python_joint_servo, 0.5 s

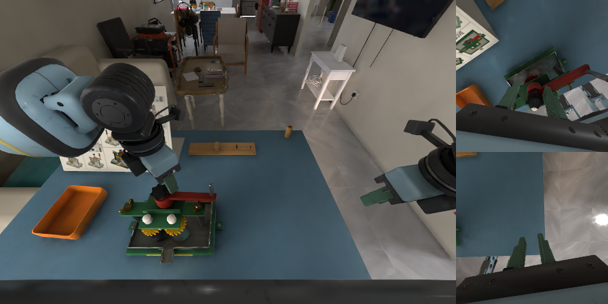R joints 109 81 -70 143 93 -93 53, 340 -312 188, 18 4 -98, 17 -99 -1, 24. L joints 116 40 -80 125 96 -99 42, 388 144 186, 1 1 -100, -69 -72 -2, 48. Torso joints 423. Base. Head 0 48. Camera 184 -1 509, 67 0 -74, 0 -100 0
right.servo_j([1.899, 1.410, -1.216, 2.499, 1.620, -1.616, 0.923])
right.gripper.move(0.024)
left.servo_j([2.020, 0.693, -1.390, 2.182, 1.674, -1.733, 0.733])
left.gripper.move(0.048)
torso.move(0.423)
base.move(0.000, 0.000, 0.000)
head.move(0.000, 0.838)

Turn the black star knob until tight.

right.servo_j([1.899, 1.411, -1.216, 2.499, 1.620, -1.615, 0.921])
left.servo_j([2.017, 0.733, -1.378, 2.281, 1.693, -1.729, 0.793])
left.gripper.move(0.008)
